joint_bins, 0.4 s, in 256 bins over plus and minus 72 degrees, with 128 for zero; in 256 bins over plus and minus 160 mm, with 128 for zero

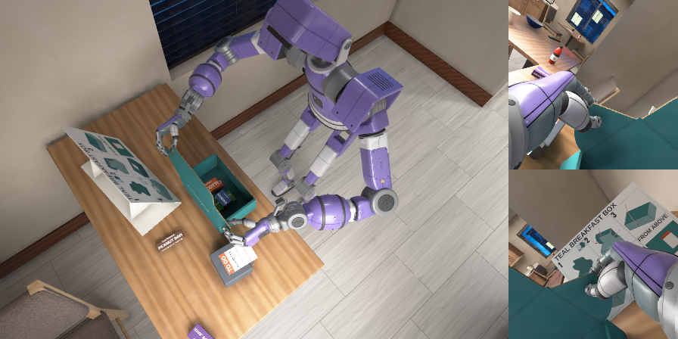R joints 43 50 -30 105 26 -19 108, 600 -182 202, 48 84 -26, 87 -50 0, 6, tips 15 37 125, 21 58 125, 4 56 126, -13 61 122. L joints 43 49 -30 105 22 -19 111, 600 178 202, 49 -83 -26, -86 -51 0, 7, tips 16 -34 124, 21 -57 125, 4 -55 126, -12 -61 122. Torso joints 442. Base. Camera 769 497 1291, -30 -35 -89, -78 62 2

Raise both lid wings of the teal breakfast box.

115 120 141 139 115 117 131 6 128 125 127 128 124 128 128 130 128 128 128 128 116 121 140 138 116 118 132 3 127 127 128 128 130 128 128 129 127 128 129 128 128 128 128 128
